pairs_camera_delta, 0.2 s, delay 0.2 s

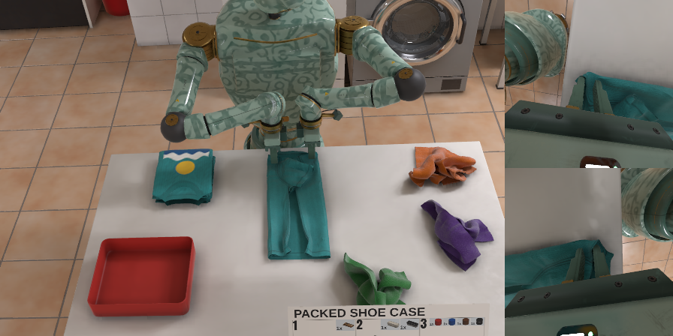R 69 -35 2069, 8 73 68, 1 -68 73, 17. L 188 -49 2070, 7 73 68, -1 69 -73, 17. Base. Camera 1455, -8 -71 -71

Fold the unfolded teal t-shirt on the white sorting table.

R: position x=+0 y=+4 z=-1 rotation rx=-0.1 ry=+0.1 rz=-0.1 grip=-7 | L: position x=+1 y=+4 z=+1 rotation rx=+0.4 ry=+0.1 rz=-0.2 grip=-7 | base forward=+0 left=+0 turn_left=+0.0
